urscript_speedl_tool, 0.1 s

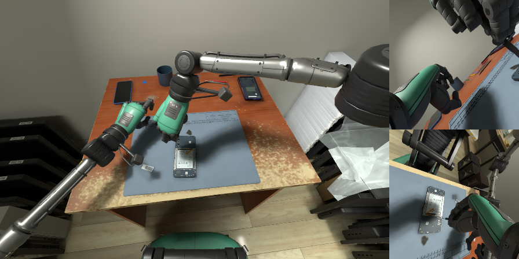R -60 411 290, -9 97 23, -45 17 -88, 0, tips 15 36 125, 21 47 122, 4 52 123, -9 33 67, -19 34 62. L -161 436 407, 24 63 74, -37 76 -53, 11, tips 17 -29 106, 18 -65 108, 7 -44 74, -10 -40 66, -21 -39 60. Base. Head 0 44. Camera 1258, 0 80 60, 100 0 0

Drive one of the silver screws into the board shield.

speedl(in_tool([0.000, 0.000, 0.000, 0.00, 0.00, 0.00]), a=5) # right
rq_move(255) # right
set_thumb([0.000, 0.000, 0.000]) # right
set_index([0.000, 0.000, 0.000]) # right
set_middle([0.000, 0.000, 0.000]) # right
set_ring([0.000, 0.000, 0.000]) # right
set_little([0.000, 0.000, 0.000]) # right
speedl(in_tool([0.000, 0.000, 0.000, 0.00, 0.00, 0.00]), a=5) # left
rq_move(225) # left
set_thumb([0.000, 0.000, 0.000]) # left
set_index([0.000, 0.000, 0.000]) # left
set_middle([0.000, 0.000, 0.000]) # left
set_ring([0.000, 0.000, 0.000]) # left
set_little([0.000, 0.000, 0.000]) # left
set_base([0.000, 0.000, 0.00])
set_head([0.00, 0.00])
